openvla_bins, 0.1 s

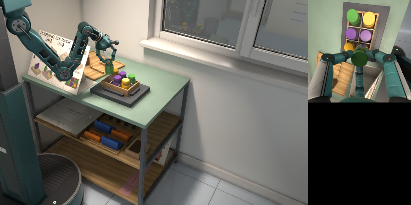R -264 -241 1731, 18 77 61, -75 51 -42, 37, tips 0 -27 152, 23 13 152, -23 14 152. Base. Camera 1795, 6 -83 -56

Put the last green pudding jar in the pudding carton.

127 135 133 128 128 128 38 128 128 128 128 128 128 128 128 128 128 128 128
